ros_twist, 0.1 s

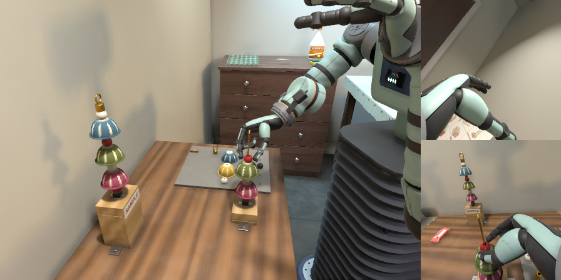R 522 70 166, 38 66 -65, 84 -55 -6, 11, tips 12 23 105, 13 57 106, 6 37 57. L 545 315 475, 94 -35 1, -33 -88 -34, 81, tips 13 10 103, 18 -89 104, 3 -90 105. Base. Camera 690 601 483, -13 -88 -45, -99 16 -1

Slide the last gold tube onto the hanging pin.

right_twist: {linear: {x: -0.009, y: -0.016, z: 0.014}, angular: {x: 0.00, y: 0.00, z: 0.00}}
right_gripper: {position: 0.018}
right_thumb: {thumb_x: 0.000, thumb_y: 0.000, thumb_z: 0.000}
right_index: {index_x: 0.000, index_y: 0.000, index_z: 0.000}
right_middle: {middle_x: 0.000, middle_y: 0.000, middle_z: 0.000}
left_twist: {linear: {x: 0.000, y: 0.000, z: 0.000}, angular: {x: 0.00, y: 0.00, z: 0.00}}
left_gripper: {position: 0.081}
left_thumb: {thumb_x: 0.000, thumb_y: 0.000, thumb_z: 0.000}
left_index: {index_x: 0.000, index_y: 0.000, index_z: 0.000}
left_middle: {middle_x: 0.000, middle_y: 0.000, middle_z: 0.000}
cmd_vel: {linear: {x: 0.000, y: 0.000}, angular: {z: 0.00}}
